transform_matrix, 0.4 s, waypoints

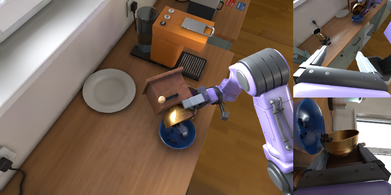R 230 -562 1016, 100 7 0, -2 26 97, 93. L 410 57 1169, 10 -83 -55, -91 14 -39, 94. Camera 510 -269 1689, -22 -47 -85, -94 34 6
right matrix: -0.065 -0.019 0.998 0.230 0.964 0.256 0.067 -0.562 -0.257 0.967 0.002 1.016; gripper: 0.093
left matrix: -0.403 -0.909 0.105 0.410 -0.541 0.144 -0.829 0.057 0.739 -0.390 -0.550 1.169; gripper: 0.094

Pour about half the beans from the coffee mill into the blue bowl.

right matrix: -0.066 -0.022 0.998 0.230 0.991 0.117 0.068 -0.571 -0.118 0.993 0.014 1.018; gripper: 0.084
left matrix: -0.403 -0.909 0.105 0.410 -0.540 0.144 -0.830 0.058 0.739 -0.391 -0.549 1.169
